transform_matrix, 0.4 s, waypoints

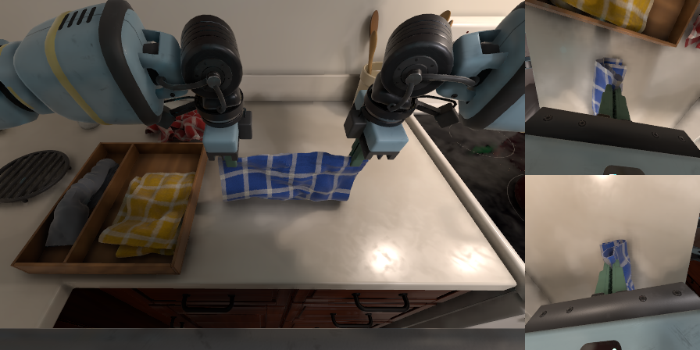R 480 -184 1057, 17 0 -99, -99 0 -17, 3. L 479 62 1056, 17 0 -99, 99 0 17, 3. Base. Head 0 49. Camera 159 0 1374, 66 0 -75, 0 -100 0
right matrix: 0.002 -0.986 0.170 0.480 -1.000 -0.003 -0.001 -0.184 0.001 -0.170 -0.986 1.057; gripper: 0.003
left matrix: 0.005 0.985 0.170 0.479 1.000 -0.004 -0.002 0.062 -0.001 0.170 -0.986 1.056; gripper: 0.003
base: 0.000 0.000 0.000
head: 0.000 0.850

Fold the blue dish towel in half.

right matrix: 0.003 -0.993 0.121 0.443 -1.000 -0.003 -0.001 -0.184 0.002 -0.121 -0.993 1.020; gripper: 0.006
left matrix: 0.005 0.993 0.121 0.441 1.000 -0.005 0.003 0.061 0.004 0.121 -0.993 1.019; gripper: 0.005
